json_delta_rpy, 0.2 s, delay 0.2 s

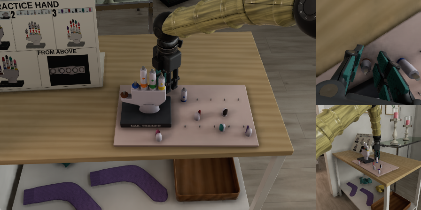R 912 -147 41, 1 0 -100, -97 -26 -1, 32. Camera 156 228 869, 61 -27 -74, -42 -91 -1

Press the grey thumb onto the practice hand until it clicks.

{"arm": {"grip": 0.00}}
